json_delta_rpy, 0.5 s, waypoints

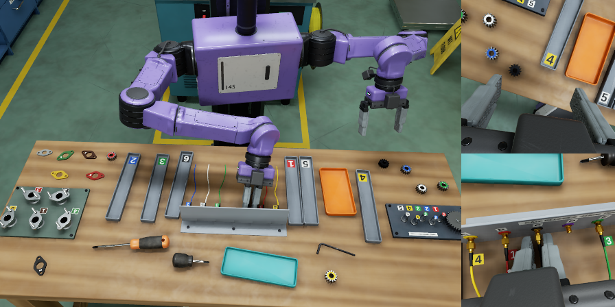R 559 -58 36, 61 -23 -76, -15 -97 17, 15. L 418 331 154, 37 0 -93, 0 -100 0, 94. Base. Camera 1093 -172 950, -62 7 -78, 12 99 0

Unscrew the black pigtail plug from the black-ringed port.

{"right": {"position": {"x": 0.3, "y": -1.3, "z": 2.5}, "rotation": {"roll": 60.9, "pitch": -8.2, "yaw": -4.8}}, "left": {"position": {"x": 0.6, "y": -0.5, "z": -0.2}, "rotation": {"roll": 0.1, "pitch": 0.0, "yaw": 0.0}}, "base": {"forward": -0.1, "left": 0.0, "turn_left": 0.0}}
